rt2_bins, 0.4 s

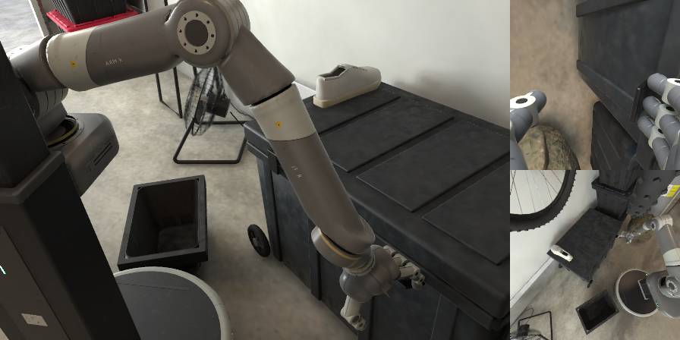R 53 -662 507, 30 -30 -91, 64 -64 42, 120, tips 0 -73 176, 30 71 178, 0 71 178, -30 70 178. Camera -567 -595 1273, 79 23 -57, 20 -97 -10

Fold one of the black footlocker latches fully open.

0 121 135 104 128 128 128 54 128 128 128 128 128 128 128 128 128 128 128 128
